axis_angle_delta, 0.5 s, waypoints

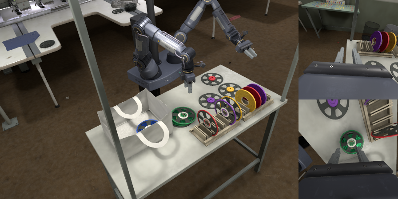R 496 -223 184, 0 0 -100, 88 -48 0, 52. L 597 344 174, 90 -17 -40, -18 -98 0, 26. Base. Camera 1232 -1085 1051, -62 47 -63, 67 73 -11

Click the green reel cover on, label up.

right position: -0.6 -5.5 -13.6; rotation: 0.01 0.00 -1.00 25.3
left position: 4.4 -18.0 -5.8; rotation: 0.11 -0.99 0.12 1.4
base: 0.0 0.0 0.0
